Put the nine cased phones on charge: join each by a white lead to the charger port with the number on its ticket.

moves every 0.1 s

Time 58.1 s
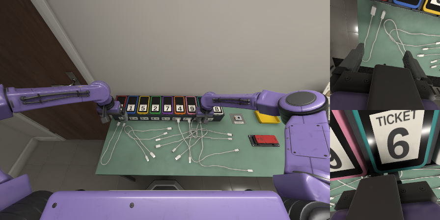C555 R558680354500600497600500500015e598573304 L436645336500600500600500500094e384553282 E500555

hold
R501500505
R501500502
R501500500
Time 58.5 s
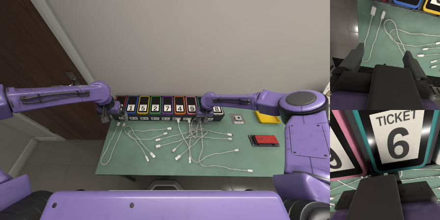C555 R558680354500600498600500500015e598573304 L436645336500600500600500500094e384553282 E500555

R501500498
hold
R500500498
Re503502498
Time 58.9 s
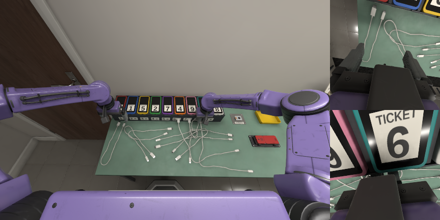C555 R558680353500600499600500500015e599572303 L436645336500600500600500500094e384553281 E500555

hold
hold
hold
hold
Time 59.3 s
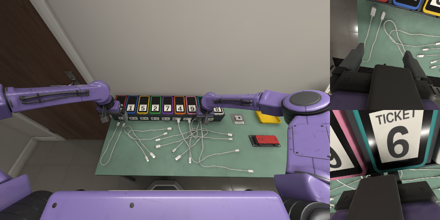C555 R558679353500600499600500500015e599572302 L436644336500600500600500500094e384552281 E500555

R500500498499500500510
R501500498499500500507
hold
hold
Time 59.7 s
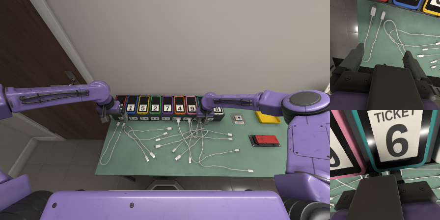C555 R559679353500600498600500500022e599572303 L436644336500600500600500500094e384552281 E500555

R500494500
R500484500500501500500
R505478498500507500504
R515479494500517500500
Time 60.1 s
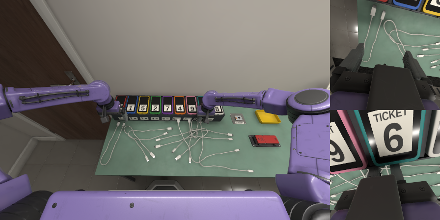C555 R559675353500600498600500496026e600569302 L436644336500600500600500500094e384552281 E500555

R524486489500527500503e519486486
R530492486500534500500e522488483
R532497485500536500504e522490482
R532499485500537500500e520492483
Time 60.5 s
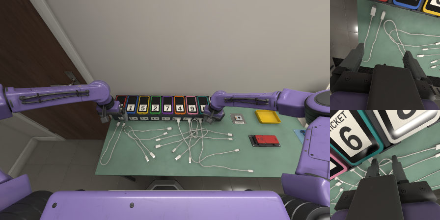C555 R568672349500600499592500462033e607565297 L436644336500600500600500500094e384552281 E500555

R531500485500537500503e519491482
R532500485500537500500e518491482
R532500484500537500504e517494483
R532500485500537500500e517492481
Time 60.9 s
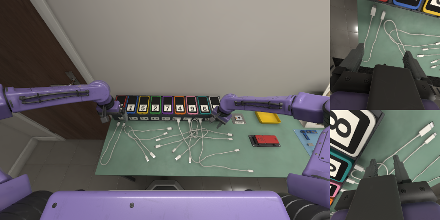C555 R579672344499600499569500428040e613562291 L436644336500600500600500500094e384552281 E500555

R532500485500537499503e516495482
R532500485500537499500
R533500484500537499504
R533500485500537500500
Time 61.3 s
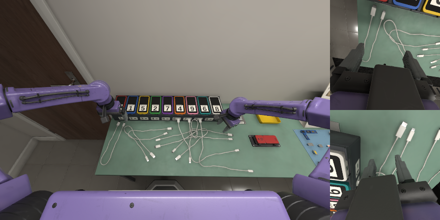C555 R589672339500600500534500406047e618561285 L436644336500600500600500500094e384552281 E500555

R532500485500537500503e514496480
R532500485500537500500e514498479
R530500486500534499500e513499480
R526500488500529499500
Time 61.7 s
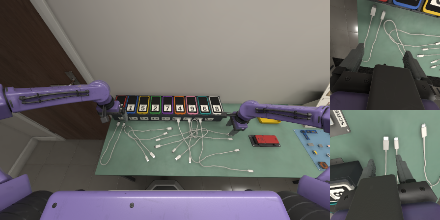C555 R599672335500600500495500400050e622560279 L436644336500600500600500500094e384552281 E500555

R518500491500521499500
hold
R504500498500505500503
hold
